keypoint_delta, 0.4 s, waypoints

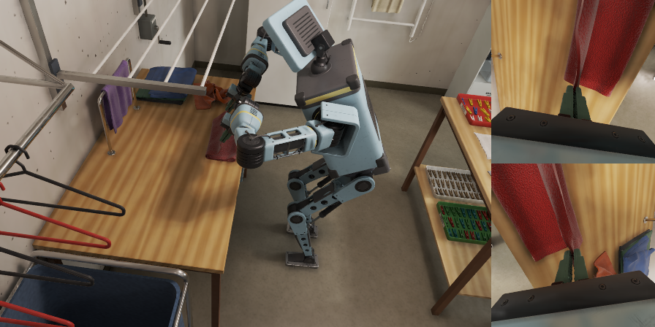R -15 1101 1546, -47 88 6, -87 -48 12, 6. L -32 1101 1316, -47 88 5, 87 48 -10, 3. Base. Camera 1994, 4 69 73, 100 -6 0

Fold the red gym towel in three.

R545538497473488504469476504 L543538498468482502479482501 B500500500
